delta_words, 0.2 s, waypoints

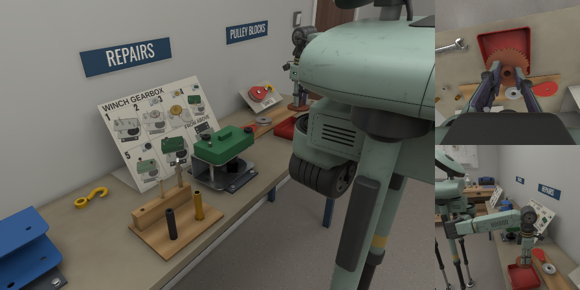R 310 388 1079, 0 100 0, -77 0 -63, 27. Base. Camera 536, -3 47 88, 100 5 0

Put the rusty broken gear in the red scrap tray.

R down 54 away 2 tipaway 0 close 6 B500500500
